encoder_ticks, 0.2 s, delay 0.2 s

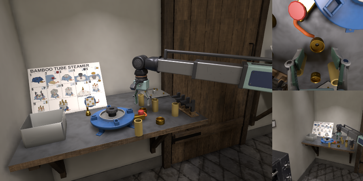R joints 46 95 162 148 0 -95 -91, 588 -549 63, 0 0 -100, 71 -71 0, 66. Torso joints 537. Base. Camera 891 293 430, -29 -90 -31, -95 32 -5
2567,3126,162,148,2048,973,1015,66,537,0,0,2048

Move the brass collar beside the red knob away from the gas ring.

2569,3119,162,147,2047,979,1014,66,537,0,0,2048
